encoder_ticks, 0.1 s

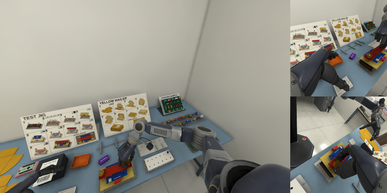R joints 35 63 -90 86 95 -71 -66, 408 -35 103, 1 -1 -100, -36 93 -1, 19, tips 15 30 124, 24 63 125, 7 65 125, -10 41 58, -21 41 53. L joints 100 38 -77 95 90 -77 -27, 412 303 147, 0 -56 -83, -94 29 -19, 96, tips 15 12 123, 21 -106 124, 4 -106 125, -13 -107 122, -28 -104 102. Torso joints 651. Base. Camera 118 -30 715, 80 -30 -53, -35 -94 0
2450,2760,1022,3029,3133,1243,1298,19,15,30,124,24,63,125,7,65,125,-10,41,58,-21,41,53,3187,2482,1177,3125,3066,1171,1740,96,15,12,123,21,-106,124,4,-106,125,-13,-107,122,-28,-104,102,651,0,0,2048

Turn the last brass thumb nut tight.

2546,2716,984,3160,2946,1363,1636,5,16,45,120,23,55,123,6,57,122,-10,42,57,-21,42,51,3187,2482,1177,3125,3066,1171,1740,96,15,12,123,21,-106,124,4,-106,125,-13,-107,122,-28,-104,102,651,0,0,2048
